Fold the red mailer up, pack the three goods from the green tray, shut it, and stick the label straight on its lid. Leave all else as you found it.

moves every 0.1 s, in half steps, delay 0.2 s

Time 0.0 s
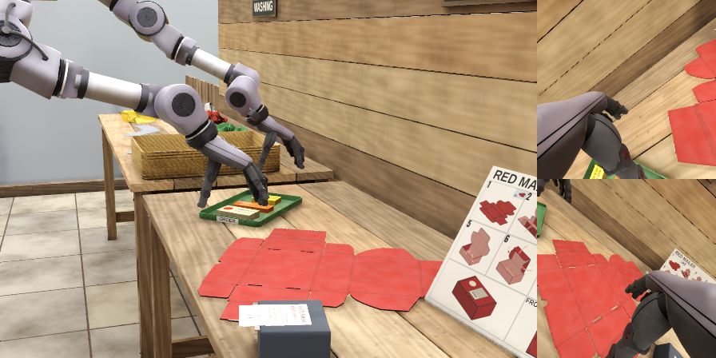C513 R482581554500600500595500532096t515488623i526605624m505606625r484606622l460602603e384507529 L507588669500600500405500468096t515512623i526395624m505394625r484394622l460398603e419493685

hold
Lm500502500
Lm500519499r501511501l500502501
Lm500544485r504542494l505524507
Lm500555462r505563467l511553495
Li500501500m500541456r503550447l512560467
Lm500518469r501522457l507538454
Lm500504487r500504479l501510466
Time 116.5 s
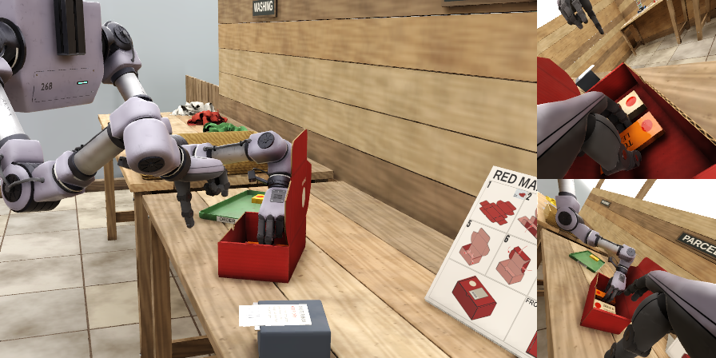C513 R470581545520592533548462579090t515495624i525599626m505599626r489540566l473538560e386574546 L500623606499600497519503598037t516481624i523429625m505429626r488457556l472460551e433578657

L498426491t500503500i500497500m500497500
L495420482t500506500i501493500m500492500r500501503l500501503
L488428461t500509500i501490500m500489500r500501505l500501504
L483442450t500510500i501488500m500488500r500501505l500501504
L479462463498502501500t499511500i501488500m500489500r500501505l500501504
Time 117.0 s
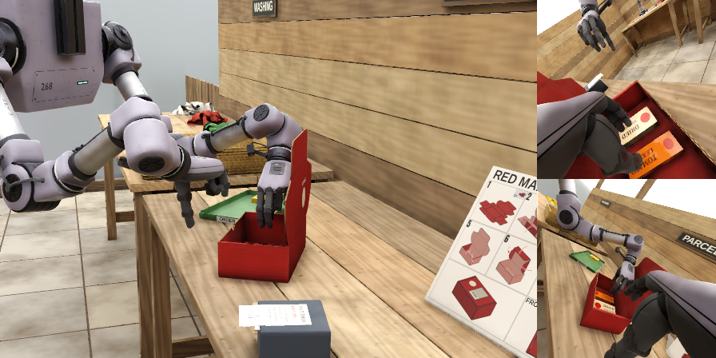C513 R470581545520592533548462579090t515495624i525599626m505599626r489540566l473538560e386574546 L500604603500600497519503598048t516486624i523423625m505423626r488458557l472461553e434576654

L481476495t499511500i501489500m500489500r500501505l500501504
L487488546498502501500t500510500i501491500m500491500r500501504
L494494590495502503500t500505500r500501503l500501502
L498500620493502502500
L501500631493502502500
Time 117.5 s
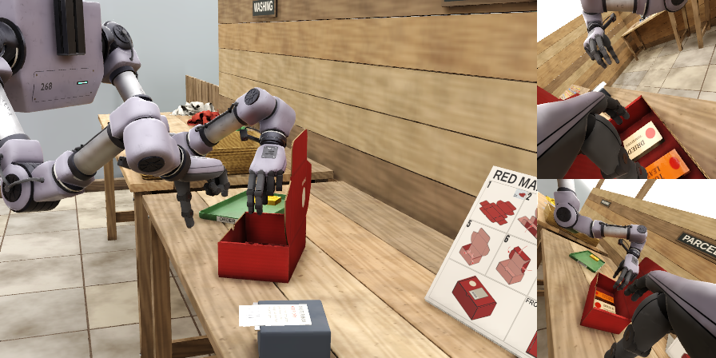C513 R470581545520593532548462579090t515495624i525599626m505599626r489540566l473538560e386574546 L495596603499600495521506598081t515502624i525406625m505406626r489459565l473462559e432575650

L501500633493504502500
L500500635493504502500
L500502637495502503500
L500502635495502503500
L500502635495504503500
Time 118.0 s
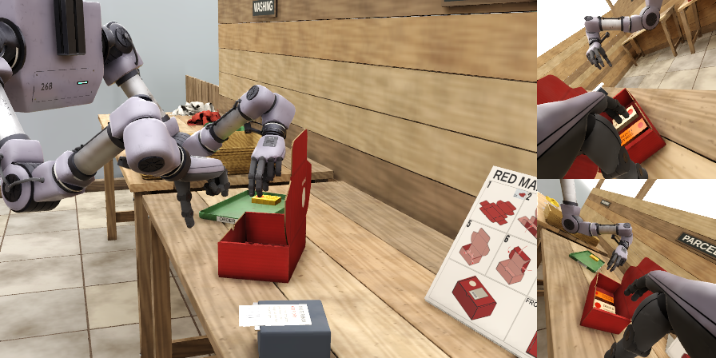C513 R470581545520592533548462579090t515495624i525599626m505599626r489540566l473538560e386574546 L495596638498599489523512597083t515502624i525405625m505405626r489460566l473463559e435582687

L502504629498506501500
L503508632502506501500
L504512630504506499500
L504514628504508499500
L504514630507508498500
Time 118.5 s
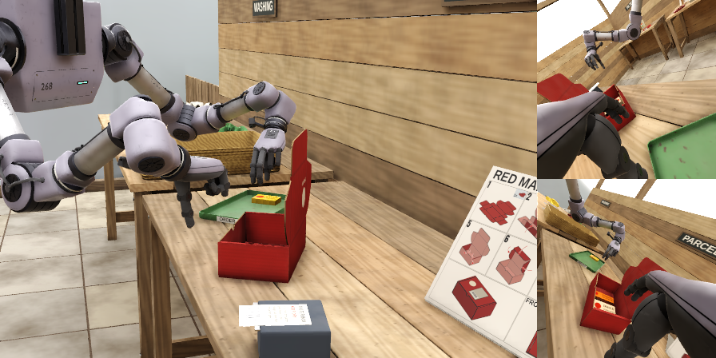C513 R470581545520592533548462579090t515495624i525599626m505599626r489540566l473538560e386574546 L495597674497599488527513595083t515502624i525405625m505405626r489460566l473463559e434568731

L506514630509508498500
L505514626507508498500
L503512617507508498500
L503510602507506498500
L502508575504504499500
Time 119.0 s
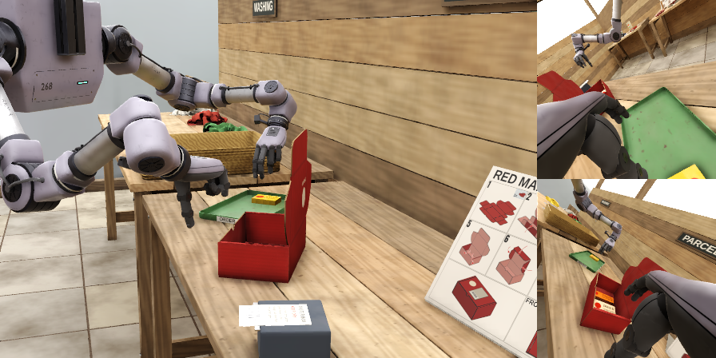C513 R470581545520592533548462579090t515495624i525599626m505599626r489540566l473538560e386574546 L497601709498600493535507594083t515502624i525405625m505405626r489460566l473463559e432548751

L501506550504504501500
L500504523
L500502506
hold
hold
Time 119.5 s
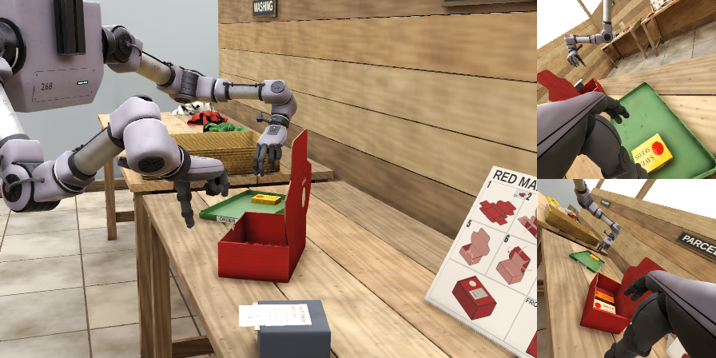C513 R470581545520592533548462579090t515495624i525599626m505599626r489540566l473538560e386574546 L497602725498600496538504593083t515502624i525405625m505405626r489460566l473463559e432542755

L501516498t500497500i500503500m500503500
L501534498t500495500i500505500m500504500
L499554498500502500500i500505500m500504500
L498568499t500496500i500505500m500505500
L500566500t500496500i500505500m500505500
L500556500t500496500i500505500m500505500
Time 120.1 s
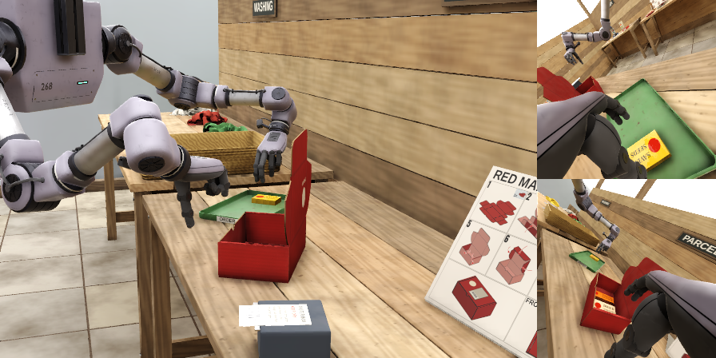C513 R470581545520593533548462579090t515495624i525599626m505599626r489540566l473538560e386574546 L497607725498600497538504592076t515499624i525408625m505408626r489460566l473463559e432548751

L500546500t500496500i500505500m500505500
L500538500t500496500i500505500m500505500
L500522500t500496500i500505500m500505500
L500510500t500496500i500505500m500505500
Lt500496500i500505500m500506500
